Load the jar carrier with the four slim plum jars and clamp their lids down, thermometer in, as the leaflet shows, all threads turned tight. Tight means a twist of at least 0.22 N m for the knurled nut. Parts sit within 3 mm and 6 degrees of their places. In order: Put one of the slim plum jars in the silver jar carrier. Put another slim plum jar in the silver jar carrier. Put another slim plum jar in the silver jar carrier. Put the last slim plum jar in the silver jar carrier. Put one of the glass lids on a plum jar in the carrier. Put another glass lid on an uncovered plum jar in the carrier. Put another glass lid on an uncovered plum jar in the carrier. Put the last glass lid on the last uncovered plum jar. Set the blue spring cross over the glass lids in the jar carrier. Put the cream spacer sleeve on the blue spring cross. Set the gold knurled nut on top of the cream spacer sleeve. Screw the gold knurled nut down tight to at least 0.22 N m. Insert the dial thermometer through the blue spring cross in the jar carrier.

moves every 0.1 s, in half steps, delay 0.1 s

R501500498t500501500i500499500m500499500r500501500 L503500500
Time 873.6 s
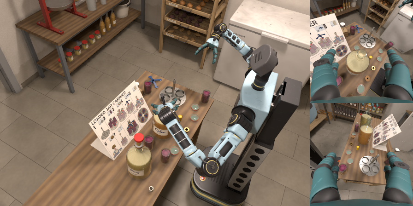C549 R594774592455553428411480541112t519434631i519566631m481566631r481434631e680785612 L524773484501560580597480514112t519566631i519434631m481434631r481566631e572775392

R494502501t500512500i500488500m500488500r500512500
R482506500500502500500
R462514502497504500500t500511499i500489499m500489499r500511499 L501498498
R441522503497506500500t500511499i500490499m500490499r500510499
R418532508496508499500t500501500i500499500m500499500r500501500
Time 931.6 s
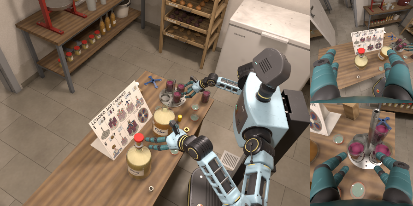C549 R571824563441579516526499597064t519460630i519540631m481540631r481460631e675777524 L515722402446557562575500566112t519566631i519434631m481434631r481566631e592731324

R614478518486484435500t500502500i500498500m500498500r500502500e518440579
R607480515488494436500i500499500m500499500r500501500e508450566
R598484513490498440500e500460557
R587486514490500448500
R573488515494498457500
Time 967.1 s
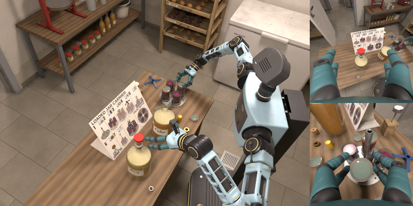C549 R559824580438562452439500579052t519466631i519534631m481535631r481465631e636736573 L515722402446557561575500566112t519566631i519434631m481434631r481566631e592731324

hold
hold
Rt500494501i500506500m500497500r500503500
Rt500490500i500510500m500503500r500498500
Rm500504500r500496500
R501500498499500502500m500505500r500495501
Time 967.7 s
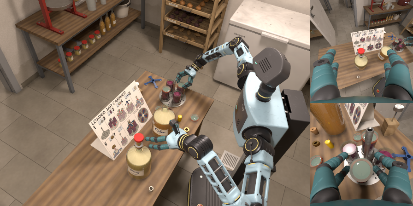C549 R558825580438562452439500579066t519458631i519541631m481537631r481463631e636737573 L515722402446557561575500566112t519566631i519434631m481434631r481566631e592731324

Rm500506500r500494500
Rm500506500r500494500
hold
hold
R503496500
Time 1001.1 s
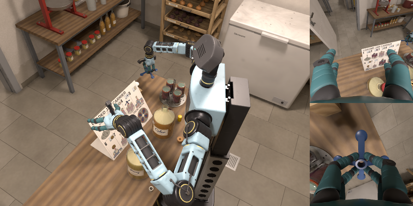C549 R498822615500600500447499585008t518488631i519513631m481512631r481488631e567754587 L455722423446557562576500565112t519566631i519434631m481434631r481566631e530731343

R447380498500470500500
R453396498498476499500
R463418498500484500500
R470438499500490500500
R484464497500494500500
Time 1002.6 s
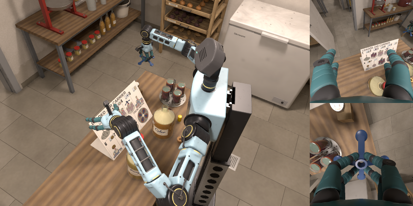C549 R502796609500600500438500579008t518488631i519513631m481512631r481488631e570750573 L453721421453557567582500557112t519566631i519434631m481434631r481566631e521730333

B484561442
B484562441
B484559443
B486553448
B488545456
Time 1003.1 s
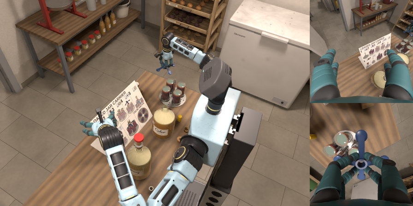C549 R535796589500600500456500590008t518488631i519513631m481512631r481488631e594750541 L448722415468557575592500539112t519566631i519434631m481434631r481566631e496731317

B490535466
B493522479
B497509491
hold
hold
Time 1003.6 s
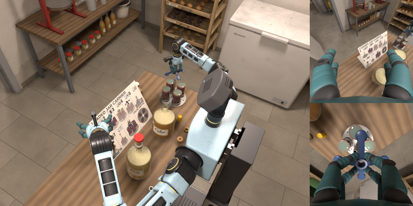C549 R545796582500600500462500593008t518488631i519513631m481512631r481488631e600750530 L446722414473557578594500533112t519566631i519434631m481434631r481566631e487731313

hold
hold
hold
hold
hold
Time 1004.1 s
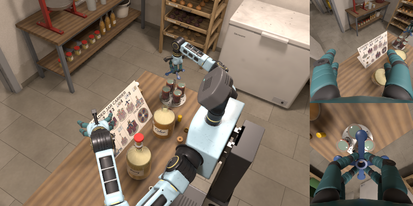C549 R545796582500600500462500593008t518488631i519513631m481512631r481488631e601750530 L446722414473557577594500533112t519566631i519434631m481434631r481566631e488731312

hold
hold
hold
hold
hold
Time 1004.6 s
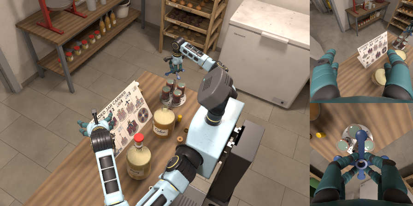C549 R545796582500600500462500593008t518488631i519513631m481512631r481488631e601750530 L446722414473557577594500533112t519566631i519434631m481434631r481566631e488731312

hold
R503504490
R502510481
R504518473502498501500
R504524467
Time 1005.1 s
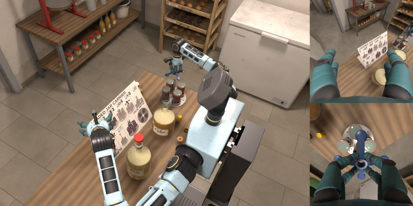C549 R545798580500600501462499592008t518488631i519513631m481512631r481488631e603751529 L446722415473557577594500533112t519566631i519434631m481434631r481566631e488731312

R504530470502498501500
R505532475
R504528485
R502522491
R501516496
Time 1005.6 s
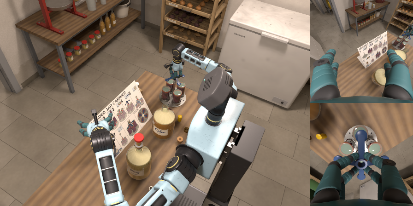C549 R545804575499600501461499592008t518488631i519513631m481512631r481488631e607752528 L446722414473557577594500533112t519566631i519434631m481434631r481566631e488731312

R503514497
R503510497
R501510498
R501508498
R501506498
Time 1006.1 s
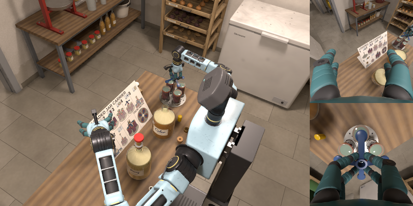C549 R545807575499600501461499592008t518488631i519513631m481512631r481488631e606753528 L446722414473557577594500533112t519566631i519434631m481434631r481566631e488731312

hold
hold
hold
R501508498
R501518498
R501530498
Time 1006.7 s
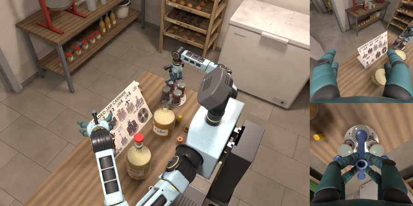C549 R545809575499600501461499592008t518488631i519513631m481512631r481488631e606754527 L446722414473557577594500533112t519566631i519434631m481434631r481566631e488731312

R501536498
R503542497
R503544497
R503540497
R501536498
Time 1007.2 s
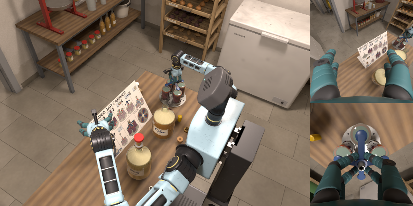C549 R545817575499600501461499592008t518488631i519513631m481512631r481488631e605757526 L446722414473557577594500533112t519566631i519434631m481434631r481566631e488731312

R501526498
R501520498
hold
hold
hold
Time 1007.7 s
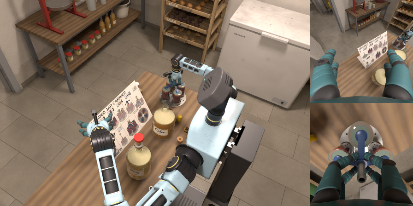C549 R545823575499600501461499592008t518488631i519513631m481512631r481488631e604759526 L446722414473557577594500533112t519566631i519434631m481434631r481566631e488731312

hold
Rt500506498i500490496m500491496r500510496
Rt500499500i500501500m500501500r500501500
Rt500498500i500502500m500502500r500498500
Rt500496500i500504500m500503500r500496500
Rt500492500i500507500m500507500r500492500
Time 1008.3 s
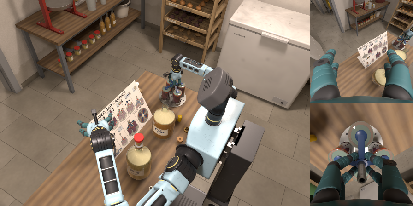C549 R545823575499600501461499592014t518485631i519515631m481515631r481485631e604759526 L446722414473557577594500533112t519566631i519434631m481434631r481566631e488731312

Ri500507500m500507500
R501500498
hold
R501492498
R501476498r500499500
R501454498
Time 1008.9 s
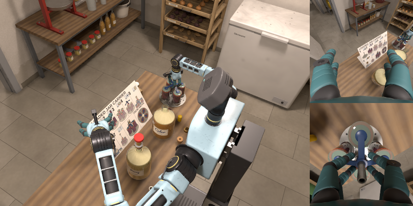C549 R545822575499600501461499592028t518478631i519522631m481522631r481479631e604758526 L446722414473557577594500533112t519566631i519434631m481434631r481566631e488731312

R503434497
R498412496500496500500
R493390489499490502500
R481376476497480503500t500493500i500507500m500507500r500493500
R472368459497470503500
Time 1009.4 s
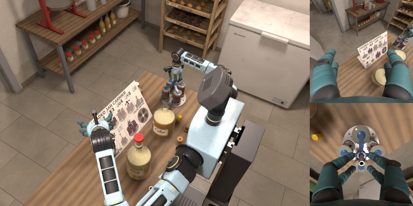C549 R544805574499600501458498591028t518478631i519522631m481522631r481478631e607752528 L446722414473557577594500533112t519566631i519434631m481434631r481566631e488731312

R463368441496462505500
R458372425495460506500e487462516
R458380409492458506500e489452517
R460390397492460506500e489446517
R461402386489462507500e490454512
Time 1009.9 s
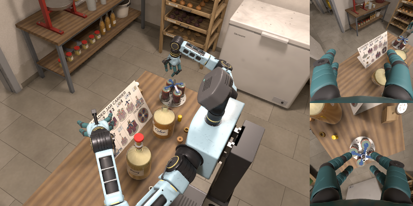C549 R536778560495600498435498576042t518471631i519529631m481529631r481471631e605743531 L446722414473557577594500533112t519566631i519434631m481434631r481566631e488731312

R462416376488464508500e483456512
R464428367487466507500e482466509
R467442360485468509500e477478507
R469454354485472509500e468490505
R472466351484476507500e468494505
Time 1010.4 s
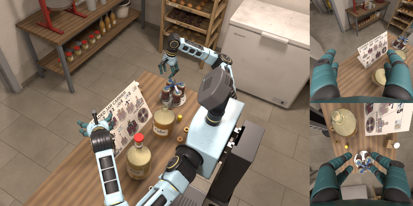C549 R527761533491599490418498557042t518471631i519529631m481529631r481471631e602737533 L446722414473557577594500533112t519566631i519434631m481434631r481566631e488731312

R475478348484480507500e459500503
R479490346484482507500e458506501
R481502346482486509500e453516498
R484512345481488508500
R487520345481492508500
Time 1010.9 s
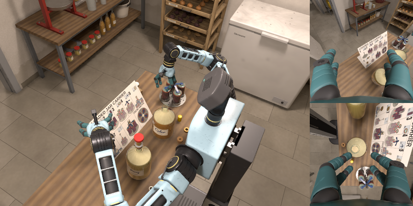C549 R521758500487597479411498545042t518471631i519529631m481529631r481471631e592738533 L446722414473557577594500533112t519566631i519434631m481434631r481566631e488731313

R490528345481494508500
R491536346481496508500
R494544348481498508500
R496550353481502508500
R498556354481504508500
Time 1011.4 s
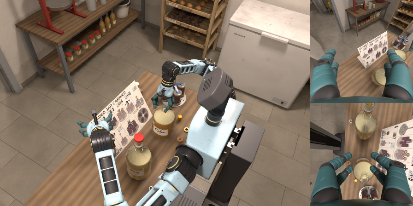C549 R518765467484593467409499542042t518471631i519529631m481529631r481471631e579747530 L446722414473557577594500533112t519566631i519434631m481434631r481566631e488731313

R501562356481506508500e444570455
R501568359481508510500e451576447
R504574362481512510500
R505580364480514512500
R508586370480516512500
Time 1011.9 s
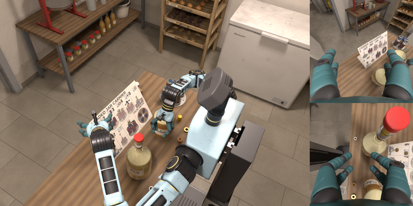C549 R517780436476587457412500548042t518471631i519529631m481529631r481471631e567762519 L446722414473557577594500533112t519566631i519434631m481434631r481566631e488731312

R509592375479518514500
R509600381479520514500
R510606387477522515500
R511616398478526518500
R511626411476530519500
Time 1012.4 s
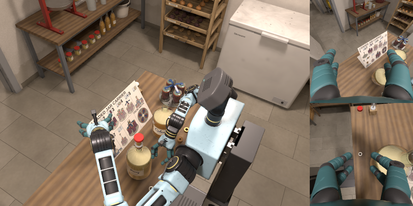C549 R517801410462578450420500560042t518471631i519529631m481529631r481471631e571780503 L446722414473557577594500533112t519566631i519434631m481434631r481566631e488731313

R508630437478532521500e591562442
R504628467479532522500e595544456
R497616495482528522500e584528470
R491598514486520517500
R488574518491512511500
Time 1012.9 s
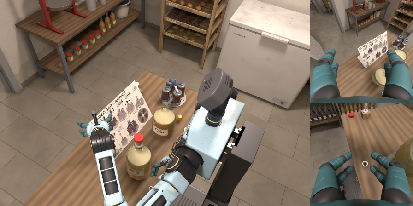C549 R516827400441563450436500577042t518471631i519529631m481529631r481471631e588790493 L446722414473557577594500533112t519566631i519434631m481434631r481566631e488731313

R489550514495506506500
R491532505
hold
R498508499
hold
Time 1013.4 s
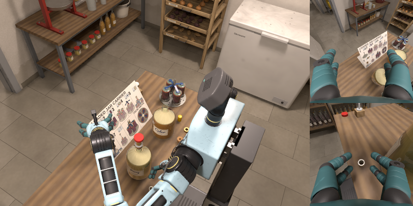C549 R513836402436559451439500579042t518471631i519529631m481529631r481471631e591791492 L446722414473557577594500533112t519566631i519434631m481434631r481566631e488731313

hold
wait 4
R503498503
hold
R503500503
hold
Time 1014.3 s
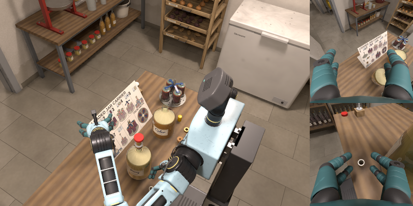C549 R513837402436559451439500579042t518471631i519529631m481529631r481471631e591791492 L446722414473557577594500533112t519566631i519434631m481434631r481566631e488731313

hold
R497510495
R490524490
R483538483
R478548479
R478548479
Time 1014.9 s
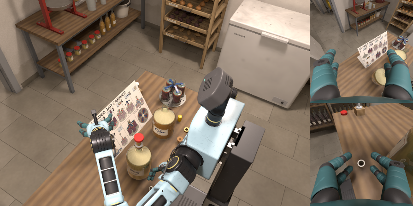C549 R511841400436559451439500579042t518471631i519529631m481529631r481471631e589792487 L446722414473557577594500533112t519566631i519434631m481434631r481566631e488731313

R480544484e480508468
R486532489e483504476
R492522494e487502484
R497512497e493502489
Re497502495
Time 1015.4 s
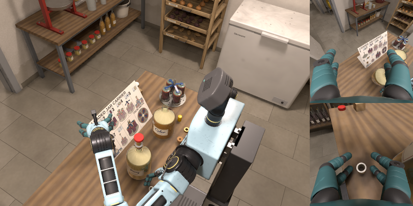C549 R507849397436559451439500579042t518471631i519529631m481529631r481471631e586793482 L446722414473557577594500533112t519566631i519434631m481434631r481566631e488731312

hold
R503498500
hold
Rt500511500i500489500m500489500r500511500
Rt500507499i500489498m500489498r500511498
Rt500503500i500496500m500496500r500504500
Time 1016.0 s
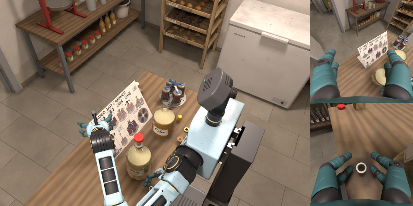C549 R507850397436559451439500579032t518477631i519524631m481524631r481476631e586793482 L446722414473557577594500533112t519566631i519434631m481434631r481566631e488731313

Rt500504500i500495500m500496500r500505500
Rt500510497i500485495m500485495r500515495
Rt500503500i500497500m500497500r500503500
Rt500505498i500491497m500489496r500511496
Rt500512495i500482491m500475489r500525489
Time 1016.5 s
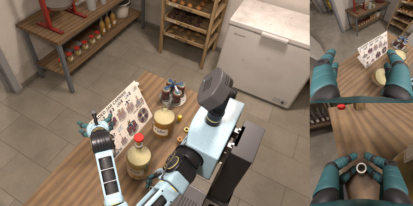C549 R507850397436559451439500579013t518484630i519513629m481519631r481482631e586793482 L446722414473557577594500533112t519566631i519434631m481434631r481566631e488731313

Rt500517492i500475486m500469484r500531484
Rt500509496i500485492m500474487r500526487
Rt500491505i500515507m500501501r500499501
Rt500490505i500516507
Rm500500501
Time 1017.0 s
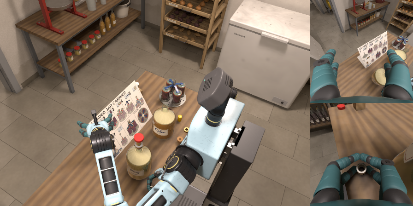C549 R507850397436559451439500579003t518488629i519508628m481519631r481482631e586793482 L446722414473557577594500533112t519566631i519434631m481434631r481566631e488731313

Rt500497501i500506502
Rm500498500
R502492501
R502478501m500497500r500502500
R515466507500504500500m500497499
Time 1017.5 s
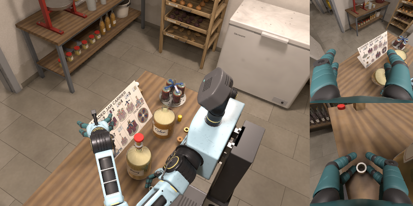C549 R506849397436559451439500579018t518482631i519517631m481519632r481481632e586793482 L446722414473557577594500533112t519566631i519434631m481434631r481566631e488731313

R540462517500508500500e540498520
R569460533500514500500r500503499e577494526
R589458555502522501500e608486532
R593448579500530503500m500497499r500504499e626476535
R583438601500538503500r500504499e626462541
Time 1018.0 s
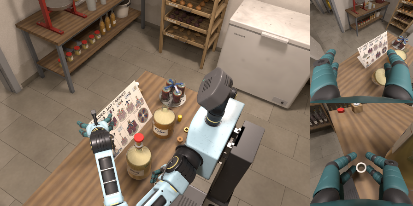C549 R518841404432560457446500584018t518482631i519517631m481519632r481481632e603791489 L446722414473557578594500533112t519566631i519434631m481434631r481566631e488731312

R555428617499542502500e607454546
R523422627500544500500e579452546
R491422632502544501500m500496499e550458543
R468422631502544501500r500504499e524466540
R449424629500542503500r500505498e502474538
